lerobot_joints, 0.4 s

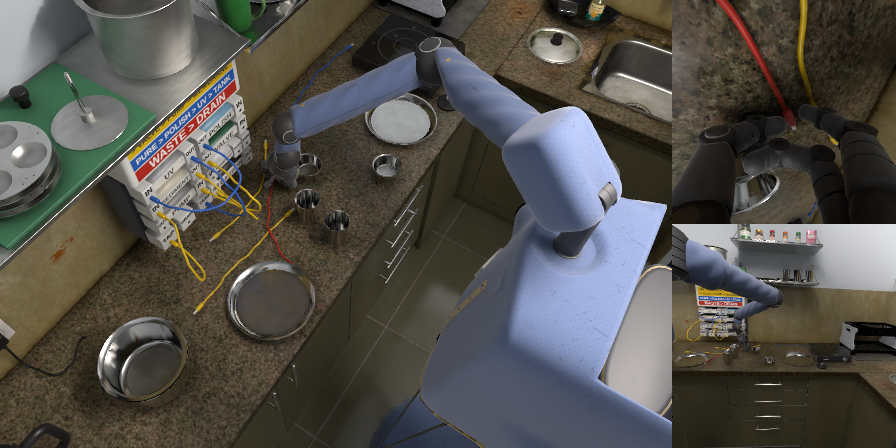R joints 76 38 -101 86 -63 -36 141, 899 -319 14, 39 -24 -89, 91 -5 41, 0, tips 0 -8 165, 15 28 178, -15 -25 119. Torso joints 858. Base. Camera 107 567 1502, 30 -47 -83, -84 -54 0
{"j1.pos": 75.9, "j2.pos": 38.3, "j3.pos": -101.4, "j4.pos": 86.0, "j5.pos": -62.8, "j6.pos": -36.4, "j7.pos": 140.6, "grip.pos": 0, "thumb_x.pos": 0.0, "thumb_y.pos": -8.4, "thumb_z.pos": 164.9, "index_x.pos": 15.2, "index_y.pos": 28.2, "index_z.pos": 178.2, "middle_x.pos": -15.2, "middle_y.pos": -25.2, "middle_z.pos": 119.5, "t1.pos": 857.6, "forward.pos": 0.0, "left.pos": 0.0, "turn_left.pos": 0.0}

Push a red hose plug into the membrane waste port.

{"j1.pos": 75.9, "j2.pos": 38.3, "j3.pos": -101.4, "j4.pos": 86.2, "j5.pos": -62.7, "j6.pos": -36.6, "j7.pos": 140.7, "grip.pos": 0, "thumb_x.pos": 0.0, "thumb_y.pos": -6.3, "thumb_z.pos": 163.4, "index_x.pos": 15.2, "index_y.pos": 28.0, "index_z.pos": 178.3, "middle_x.pos": -15.2, "middle_y.pos": -25.6, "middle_z.pos": 119.5, "t1.pos": 857.6, "forward.pos": 0.0, "left.pos": 0.0, "turn_left.pos": 0.0}
